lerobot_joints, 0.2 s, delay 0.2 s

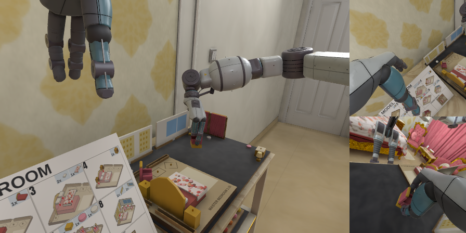R joints 119 31 -104 82 -48 81 78, 695 -66 896, -2 3 -100, -80 60 4, 24, tips 21 26 153, 22 87 155, 9 55 79. L joints 90 108 -32 132 98 -74 33, 464 452 1228, 0 0 -100, -100 0 0, 119, tips 22 14 152, 30 -130 154, 6 -130 154. Torso joints 424. Base. Camera 130 564 1287, 70 -63 -34, -65 -76 5
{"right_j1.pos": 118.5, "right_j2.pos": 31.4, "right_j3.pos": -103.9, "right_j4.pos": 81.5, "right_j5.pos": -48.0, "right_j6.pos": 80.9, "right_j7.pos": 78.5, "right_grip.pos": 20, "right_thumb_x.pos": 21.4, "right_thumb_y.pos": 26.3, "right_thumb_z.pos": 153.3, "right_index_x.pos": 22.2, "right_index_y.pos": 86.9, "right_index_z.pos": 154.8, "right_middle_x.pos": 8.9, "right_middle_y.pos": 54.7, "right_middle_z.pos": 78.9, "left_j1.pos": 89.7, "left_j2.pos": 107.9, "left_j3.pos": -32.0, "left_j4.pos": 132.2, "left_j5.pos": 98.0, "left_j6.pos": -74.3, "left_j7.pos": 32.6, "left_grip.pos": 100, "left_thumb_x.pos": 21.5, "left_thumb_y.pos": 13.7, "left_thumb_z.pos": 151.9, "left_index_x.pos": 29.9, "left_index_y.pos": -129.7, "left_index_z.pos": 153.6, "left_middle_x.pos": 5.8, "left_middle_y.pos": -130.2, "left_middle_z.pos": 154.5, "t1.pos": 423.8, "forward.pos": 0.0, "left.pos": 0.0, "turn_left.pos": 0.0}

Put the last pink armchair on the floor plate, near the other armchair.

{"right_j1.pos": 119.4, "right_j2.pos": 18.2, "right_j3.pos": -104.9, "right_j4.pos": 74.9, "right_j5.pos": -52.6, "right_j6.pos": 97.9, "right_j7.pos": 56.6, "right_grip.pos": 8, "right_thumb_x.pos": 22.5, "right_thumb_y.pos": 42.6, "right_thumb_z.pos": 150.3, "right_index_x.pos": 24.3, "right_index_y.pos": 71.6, "right_index_z.pos": 151.5, "right_middle_x.pos": 8.9, "right_middle_y.pos": 54.7, "right_middle_z.pos": 78.8, "left_j1.pos": 89.8, "left_j2.pos": 108.0, "left_j3.pos": -32.0, "left_j4.pos": 132.1, "left_j5.pos": 98.2, "left_j6.pos": -74.2, "left_j7.pos": 32.5, "left_grip.pos": 100, "left_thumb_x.pos": 21.5, "left_thumb_y.pos": 13.7, "left_thumb_z.pos": 151.9, "left_index_x.pos": 29.9, "left_index_y.pos": -129.7, "left_index_z.pos": 153.6, "left_middle_x.pos": 5.8, "left_middle_y.pos": -130.2, "left_middle_z.pos": 154.5, "t1.pos": 423.1, "forward.pos": 0.0, "left.pos": 0.0, "turn_left.pos": 0.0}
